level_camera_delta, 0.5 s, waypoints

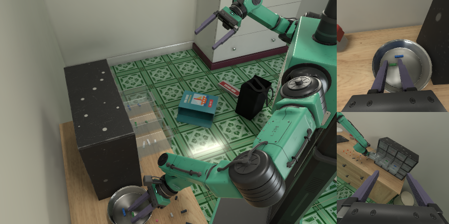R 136 495 877, -75 39 -54, -65 -29 70, 80. L -119 843 377, -70 66 -25, -33 0 94, 28. Camera 871, 0 71 71, 100 1 0

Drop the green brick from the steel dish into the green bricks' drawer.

R499500500 L501499500500500499472
